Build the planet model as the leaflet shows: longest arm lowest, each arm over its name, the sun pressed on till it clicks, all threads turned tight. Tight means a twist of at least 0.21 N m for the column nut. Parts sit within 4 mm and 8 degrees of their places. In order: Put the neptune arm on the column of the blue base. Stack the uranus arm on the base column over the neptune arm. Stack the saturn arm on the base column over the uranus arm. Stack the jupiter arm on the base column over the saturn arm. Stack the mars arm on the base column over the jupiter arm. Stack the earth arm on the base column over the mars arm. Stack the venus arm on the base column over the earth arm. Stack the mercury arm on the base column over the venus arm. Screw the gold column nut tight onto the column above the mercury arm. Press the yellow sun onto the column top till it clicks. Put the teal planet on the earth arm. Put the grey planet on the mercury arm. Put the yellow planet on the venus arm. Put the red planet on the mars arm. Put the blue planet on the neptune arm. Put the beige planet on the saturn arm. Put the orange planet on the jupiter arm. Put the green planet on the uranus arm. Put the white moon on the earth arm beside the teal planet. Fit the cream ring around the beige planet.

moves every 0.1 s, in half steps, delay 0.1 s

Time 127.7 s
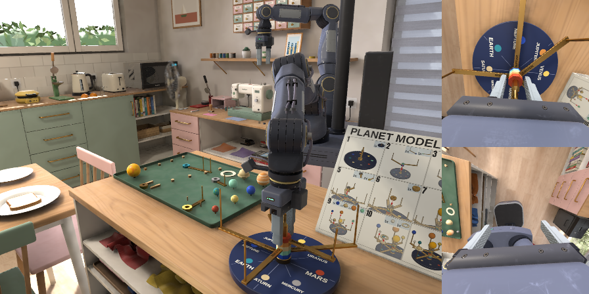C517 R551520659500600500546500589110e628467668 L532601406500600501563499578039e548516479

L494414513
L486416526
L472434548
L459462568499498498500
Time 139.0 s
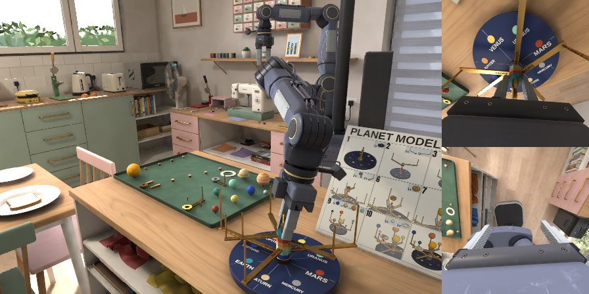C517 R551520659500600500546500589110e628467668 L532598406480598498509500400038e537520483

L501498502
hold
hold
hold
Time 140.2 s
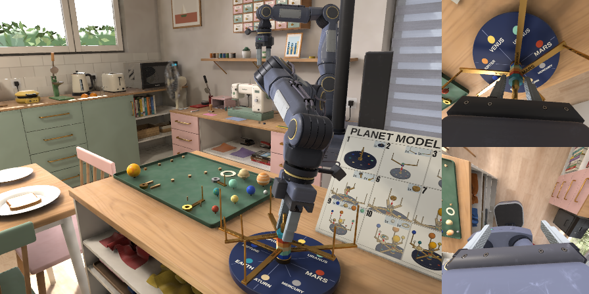C517 R551520659500600500546500589110e628467668 L532598406480598498509500400039e537519483

L501432502
L499400506500504500500
L493390512499510498500
L480402528499524496500
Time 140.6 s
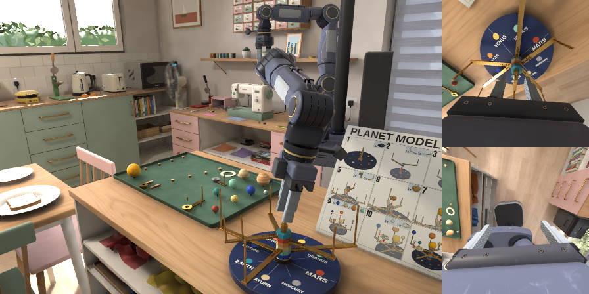C517 R551520659500600500546500589110e628467668 L531581407481598498506499400039e538511486

L465428545500540493505
L450458565501558490500e467468544
L440482576499570488500
L431496587496578486500
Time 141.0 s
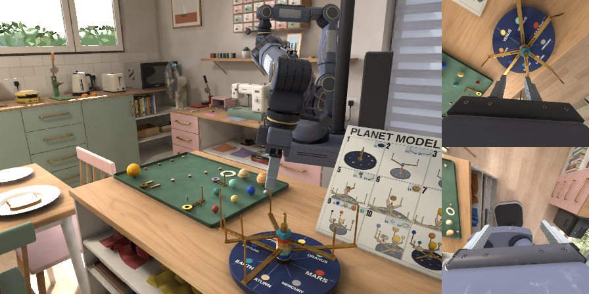C517 R551520659500600500546500589110e628467668 L522571419487599504469500405044e533504494

L431500587494580487500
L431508587492582488500
L431518584491580489500
L430530583490580492500
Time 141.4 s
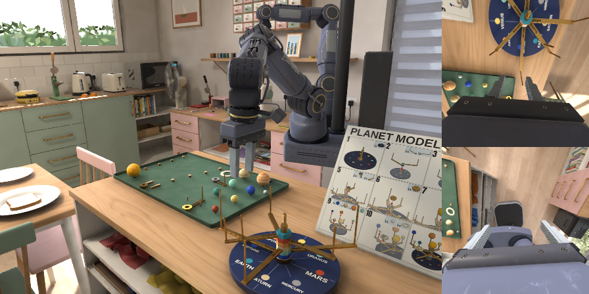C517 R551520659500600500546500589110e628467668 L507573436498600502423500437044e526495509

L431538580488578493500
L431548577487578494500
L427558582486578497500
L429568581487578499500
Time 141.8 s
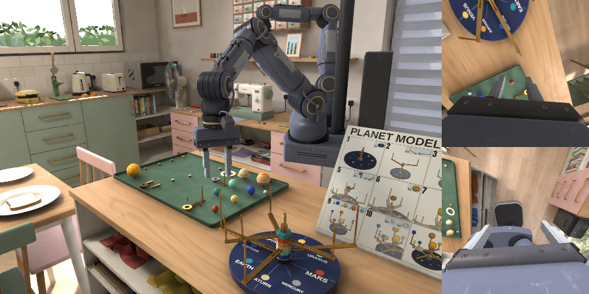C517 R550520659500600500546500589110e628467668 L492583452501600493401500487044e523491520

L428574579487578502500
L430576578487576502500
L431574577488574503500
L442562565491562504500
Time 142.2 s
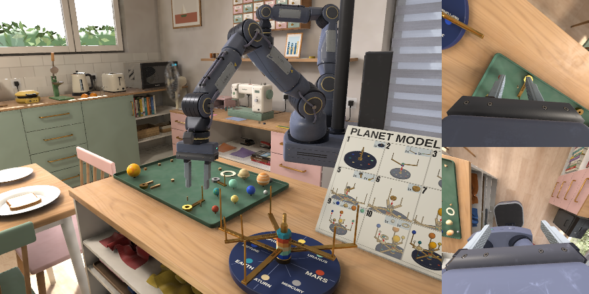C517 R550520659500600500546500589110e628467668 L477599468494599485409501541044e519492526

L457546548493546504500
L477524527496524505500
hold
hold
